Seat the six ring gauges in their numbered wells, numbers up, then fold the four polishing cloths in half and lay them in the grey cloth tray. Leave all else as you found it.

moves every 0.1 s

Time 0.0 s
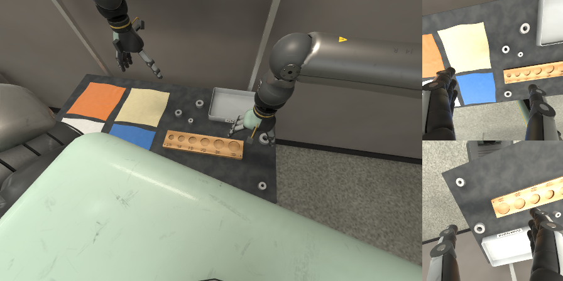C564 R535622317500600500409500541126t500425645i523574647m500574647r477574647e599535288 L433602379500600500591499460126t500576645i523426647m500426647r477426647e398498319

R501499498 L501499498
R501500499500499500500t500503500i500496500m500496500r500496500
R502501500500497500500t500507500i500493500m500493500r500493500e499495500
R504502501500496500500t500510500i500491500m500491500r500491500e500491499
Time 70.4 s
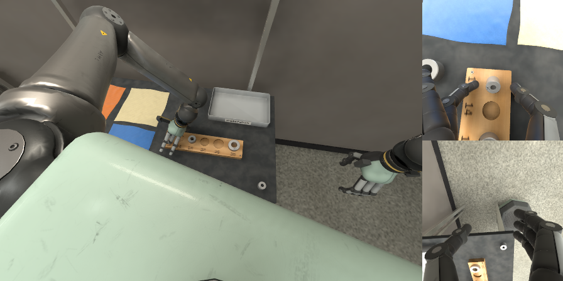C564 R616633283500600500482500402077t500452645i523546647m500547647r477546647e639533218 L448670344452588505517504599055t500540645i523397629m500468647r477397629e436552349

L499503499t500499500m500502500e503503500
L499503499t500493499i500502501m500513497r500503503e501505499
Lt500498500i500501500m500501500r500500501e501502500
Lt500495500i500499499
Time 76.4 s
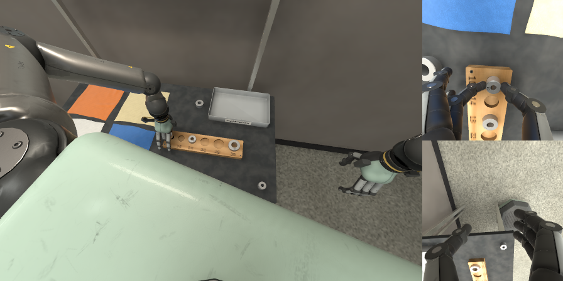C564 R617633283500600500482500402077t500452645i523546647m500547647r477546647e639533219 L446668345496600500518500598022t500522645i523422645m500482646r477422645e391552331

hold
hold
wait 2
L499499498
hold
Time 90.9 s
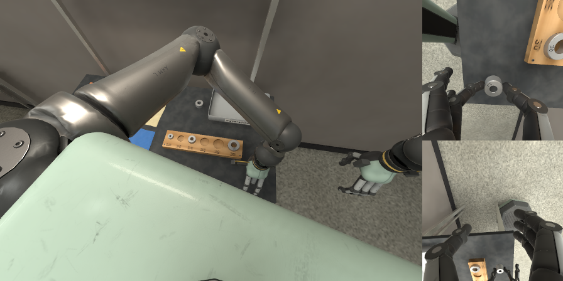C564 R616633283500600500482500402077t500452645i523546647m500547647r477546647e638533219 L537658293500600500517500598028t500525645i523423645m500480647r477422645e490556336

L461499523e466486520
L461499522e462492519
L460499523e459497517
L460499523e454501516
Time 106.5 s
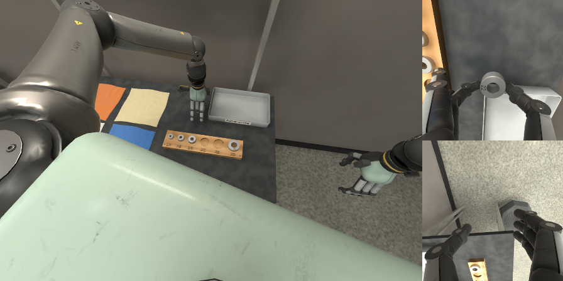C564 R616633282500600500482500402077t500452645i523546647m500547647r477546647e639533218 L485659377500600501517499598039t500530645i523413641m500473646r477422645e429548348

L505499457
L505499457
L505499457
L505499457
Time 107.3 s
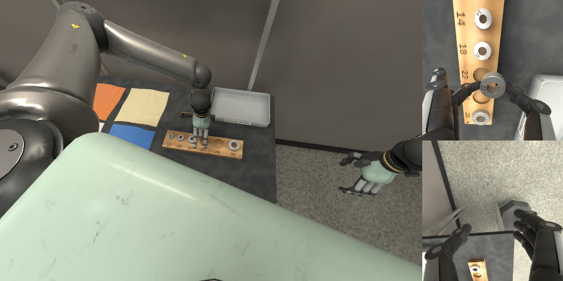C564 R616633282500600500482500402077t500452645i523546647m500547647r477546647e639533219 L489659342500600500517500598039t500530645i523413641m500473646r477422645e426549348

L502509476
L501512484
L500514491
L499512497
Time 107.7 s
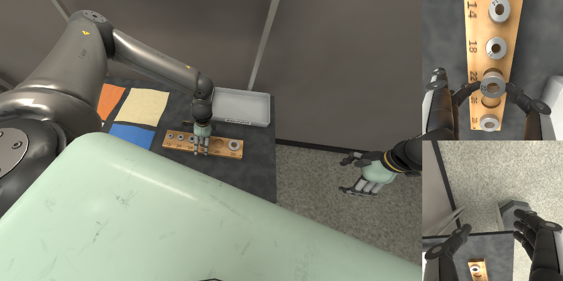C564 R616633283500600500482500402077t500452645i523546647m500547647r477546647e639533218 L490665337500600500517500598039t500530645i523413641m500473646r477422645e428554348

L499509499
L499504499
hold
L499499499
hold
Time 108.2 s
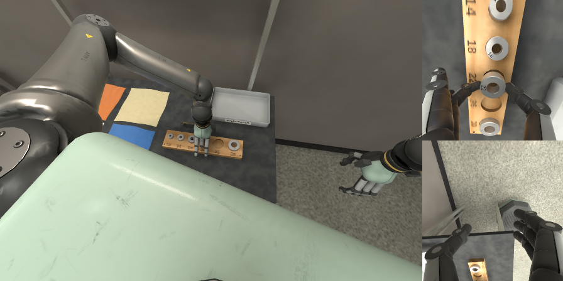C564 R616633282500600500482500402077t500452645i523546647m500547647r477546647e639533218 L490667336500600500517500598039t500530645i523413641m500473646r477422645e429555348

hold
hold
hold
L499499500
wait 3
L499501500
L500503500
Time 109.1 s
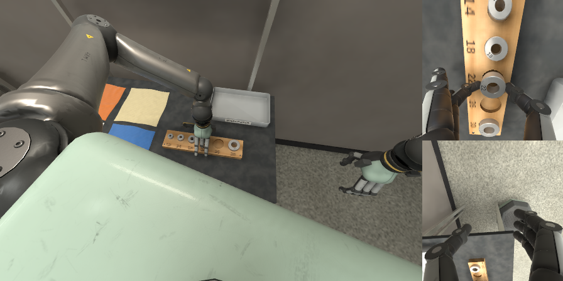C564 R616633282500600500482500402077t500452645i523546647m500547647r477546647e639533218 L490668337500600500517500598039t500530645i523413641m500473646r477422645e429556348

L500505500
L500505500
L499504499
L499503499
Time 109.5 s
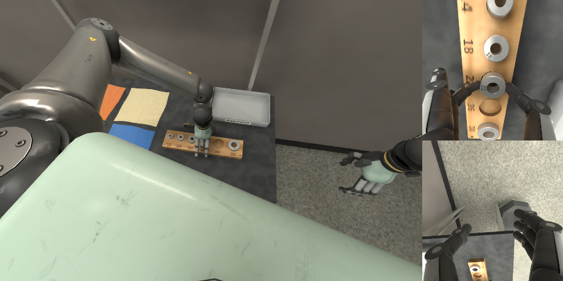C564 R616633282500600500482500402077t500452645i523546647m500547647r477546647e639533218 L490670337500600500517500598039t500530645i523413641m500473646r477422645e429557348

L499503499
hold
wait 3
L499500499t500489497i500499500m500517495
Lt500501500m500501500
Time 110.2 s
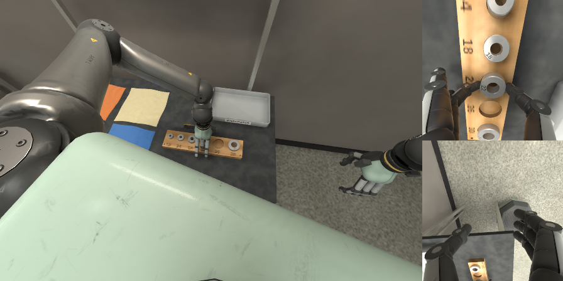C564 R616633283500600500482500402077t500452645i523546647m500547647r477546647e639533218 L490671337500600500517500598040t500530645i523413641m500473646r477422645e430558348

Lm500499500
hold
Lt500500499i500502501m500499500
Lt500501500m500499500
Lt500504500i500501501m500495500r500498499
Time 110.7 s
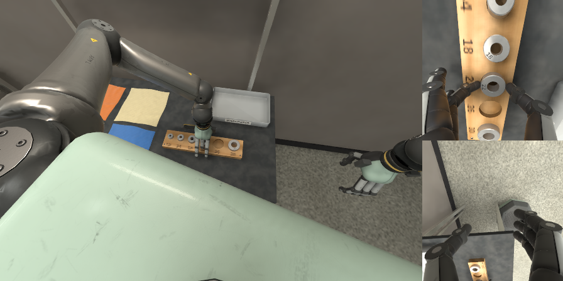C564 R616633283500600500482500402077t500452645i523546647m500547647r477546647e639533219 L490671337500600500517500598044t500533645i523414642m500471646r477421645e430558348

Lt500509500i500492495m500489500r500488494
Lt500511500i500488492m500484500r500486492
Lt500510500i500492494m500482500r500486492
Lt500506500i500495496m500485500r500487491
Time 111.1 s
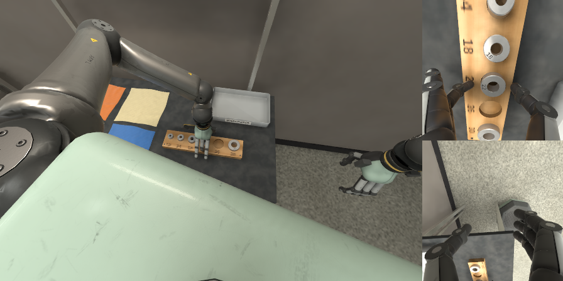C564 R616633283500600500482500402077t500452645i523546647m500547647r477546647e639533219 L490671337500600500517500598070t500543645i523406636m500456646r477406636e430558348

Li500496497m500490500r500490492
Lt500501500
Li500496497m500498500r500497497
Li500496496m500501500r500496496
Li500496496m500502500r500496496
Lm500504500
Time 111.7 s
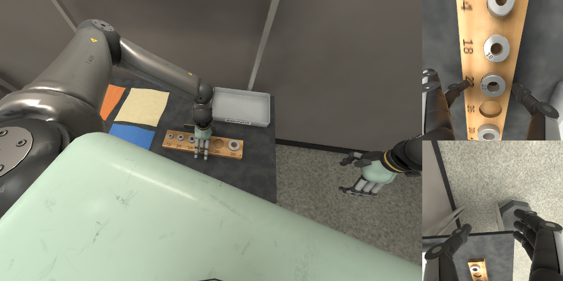C564 R616633283500600500482500402077t500452645i523546647m500547647r477546647e639533219 L490671337500600500517500598076t500544645i523402634m500450646r477401632e430558348

Li500493494m500505500
Lm500506500
Li500496496m500505501
Lm500505501
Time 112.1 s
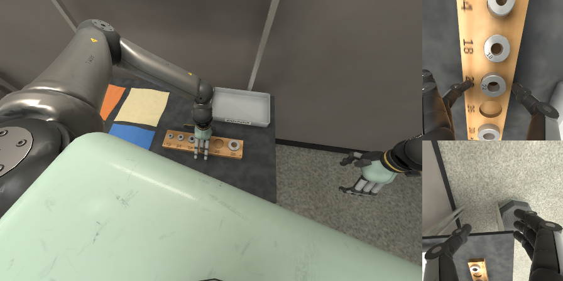C564 R616633283500600500482500402077t500452645i523546647m500547647r477546647e639533219 L490671337500600500517500598072t500544645i523398630m500454646r477401633e430558348

L499496500i500499499
L499491500i500498498m500505500
L498484499m500501500
L496477498i500497497
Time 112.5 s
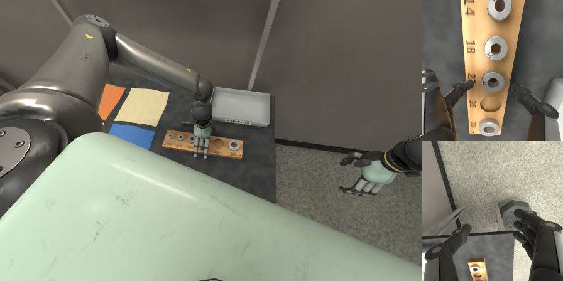C564 R616633282500600500482500402077t500452645i523546647m500547647r477546647e639533218 L490666337500600500517500598069t500545645i523400632m500458647r477401633e428556348

L487475493i500496496m500499500
L475479487i500496496m500499500
L465487482i500497498
L461494480e466495488
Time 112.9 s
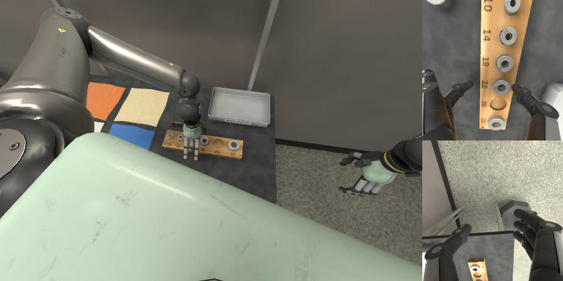C564 R616633282500600500482500402077t500452645i523546647m500547647r477546647e639533218 L478659331500600500517500598069t500545645i523399631m500458647r477401633e417551346

L459499479i500497497e464495486
L459500479i500499499e461499482
L459500478i500499499e460501478
L459500478e460501474
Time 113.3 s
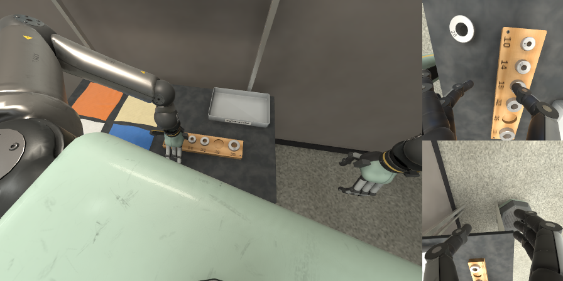C564 R616633283500600500482500402077t500452645i523546647m500547647r477546647e639534219 L460659322500600500517500598069t500545645i523397629m500458647r477401633e400551338

L460500478e456507467
L460500478
L462500480
L467502482
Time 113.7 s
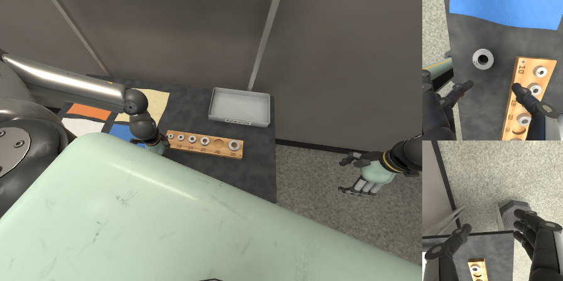C564 R617633283500600500482500402077t500452645i523546647m500547647r477546647e639533219 L444659314500600500517500598069t500545645i523397629m500458647r477401633e381552322

L473505485
L480509489
L487512494
L494512497
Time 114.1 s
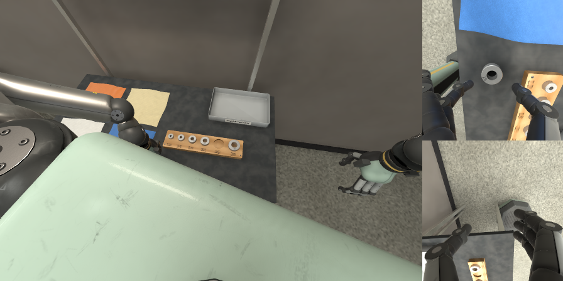C564 R617633283500600500482500402077t500452645i523546647m500547647r477546647e639533219 L436664310500600500517500598069t500545645i523397629m500458647r477401633e372552311

L499509498
hold
L500500499
hold
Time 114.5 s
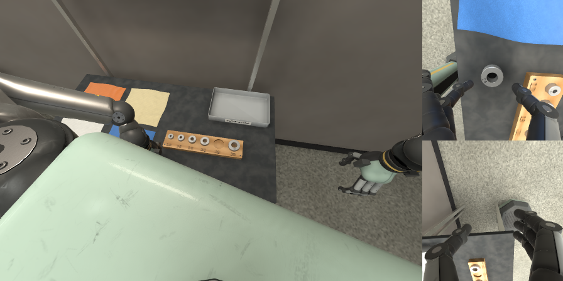C564 R617633283500600500482500402077t500452645i523546647m500547647r477546647e639533219 L436665310500600500517500598069t500545645i523397629m500458647r477401633e373553311

hold
hold
L500505499
L500512498
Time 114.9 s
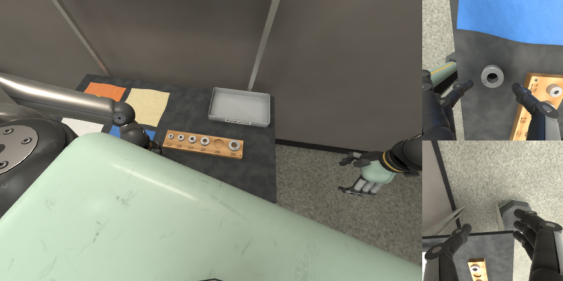C564 R617633283500600500482500402077t500452645i523546647m500547647r477546647e639533219 L436667310500600500517500599069t500545645i523397629m500458647r477401633e373553312

L500517498
L500518498500501500500e506510506
L499516498e505509504
L499512498500500500500e503508502
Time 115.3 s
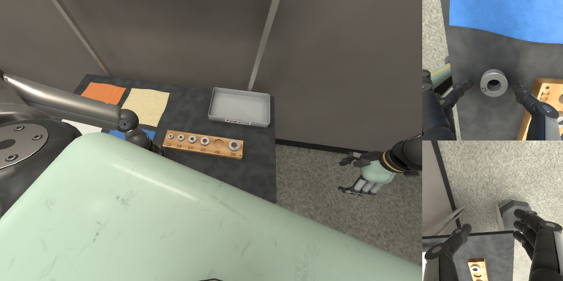C564 R617633283500600500482500402077t500452645i523546647m500547647r477546647e639533219 L436675309500600500518500598069t500545645i523397629m500458647r477401633e375557314

L500507500
L500502499
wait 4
Lt500497500m500503500
Lt500495500m500505500
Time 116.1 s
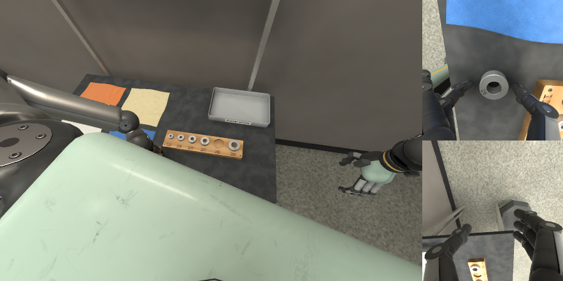C564 R617633283500600500482500402077t500452645i523546647m500547647r477546647e639533219 L436676309500600500518500598067t500544645i523397629m500459647r477401633e376558315

hold
L500500499t500495500m500505500
Lt500495500m500505500
Lt500495500m500505500
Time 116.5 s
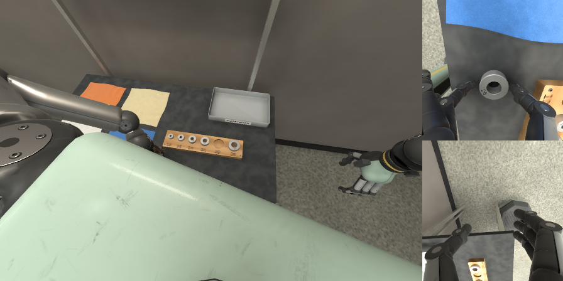C564 R617633283500600500482500402077t500452645i523546647m500547647r477546647e639533219 L436676309500600500518500598056t500538645i523397629m500465647r477401633e376558315

Lt500495500m500505500
Lt500495500m500505500
Lt500501500m500505500
Lt500501500m500505500
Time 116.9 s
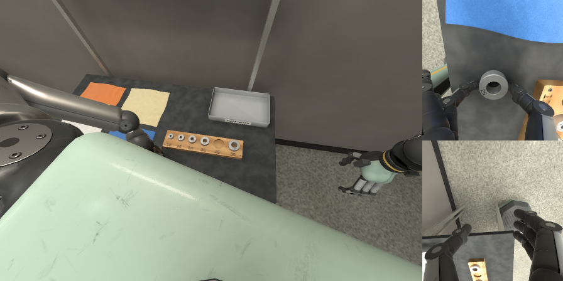C564 R617633283500600500482500402077t500452645i523546647m500547647r477546647e639533219 L436676309500600500518500598050t500537645i523397629m500469647r477401633e376558315

Lt500495499i500501501m500507498r500496497
Lt500484497i500505504m500519494r500499499
Lt500475493i500506505m500531488r500503502
Lt500474493i500506505m500534487r500506505
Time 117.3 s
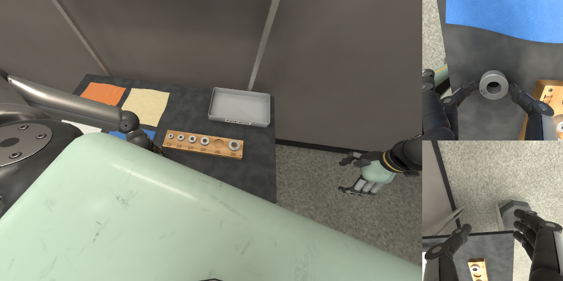C564 R617633283500600500482500402077t500452645i523546647m500547647r477546647e639533219 L436676309500600500518500598046t500534645i523402633m500471646r477402633e376558315

Lt500474492i500506505m500535486r500506505
Lt500475493i500506505r500506505
Li500507505r500506504
Li500507504
